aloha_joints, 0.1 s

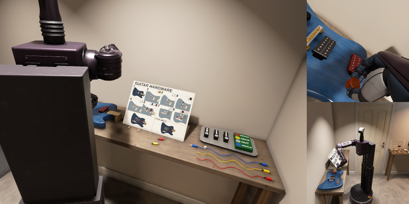R joints 90 3 -131 101 58 -81 152, 451 -13 120, 0 0 -100, 76 -65 0, 17, tips 14 25 104, 20 54 105, 5 54 105, -8 36 47, -18 35 43. Torso joints 840. Base. Camera -572 -218 657, 88 -17 -44, -15 -99 7
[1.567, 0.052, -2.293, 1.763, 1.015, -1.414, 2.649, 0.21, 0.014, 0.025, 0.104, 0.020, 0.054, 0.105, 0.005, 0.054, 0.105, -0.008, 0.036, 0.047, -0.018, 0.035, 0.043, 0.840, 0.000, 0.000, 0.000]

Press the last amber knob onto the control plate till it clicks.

[1.568, 0.054, -2.294, 1.766, 1.012, -1.413, 2.651, 0.03, 0.015, 0.035, 0.101, 0.019, 0.048, 0.103, 0.005, 0.049, 0.103, -0.008, 0.036, 0.047, -0.018, 0.035, 0.043, 0.840, -0.002, 0.002, 0.086]
